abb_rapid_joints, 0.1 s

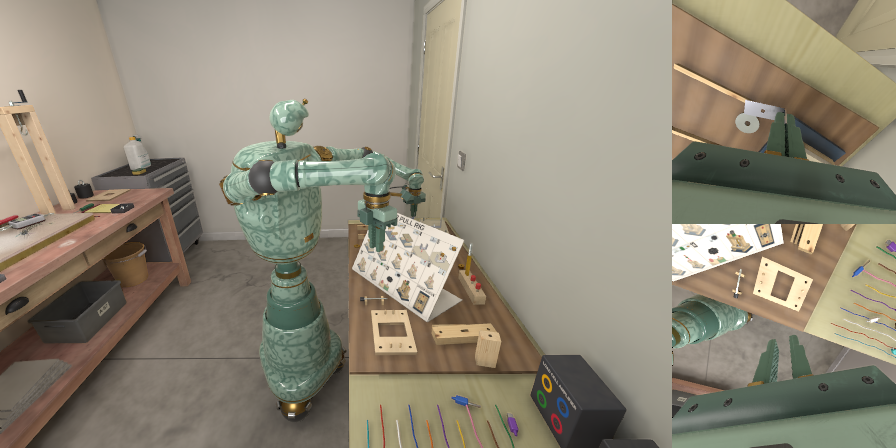R joints 118 26 -111 61 -103 111 -71, 586 -231 352, 0 0 -100, 91 -41 0, 17. L joints 64 80 -83 68 -109 79 -77, 377 633 83, 0 0 -100, 67 74 0, 2. Torso joints 383. Base. Camera 929 -913 765, -52 75 -41, 83 55 -5
T_ROB_R: MoveAbsJ [117.5,26.4,-111.1,60.8,-103.2,110.7,-70.8], vmax, fine, tool0;
T_ROB_R: g_MoveTo 16.9;
T_ROB_L: MoveAbsJ [64.4,79.9,-83.0,68.0,-108.5,78.5,-77.2], vmax, fine, tool0;
T_ROB_L: g_MoveTo 1.7;
Set_torso [383.0];
Set_base [0.0,0.0,0.0];

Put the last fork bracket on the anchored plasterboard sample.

T_ROB_R: MoveAbsJ [117.4,26.3,-111.1,60.6,-103.2,110.7,-70.9], vmax, fine, tool0;
T_ROB_L: MoveAbsJ [69.0,79.7,-82.8,70.0,-112.3,84.2,-56.0], vmax, fine, tool0;
T_ROB_L: g_MoveTo 0.0;
Set_base [-0.1,0.1,0.0];
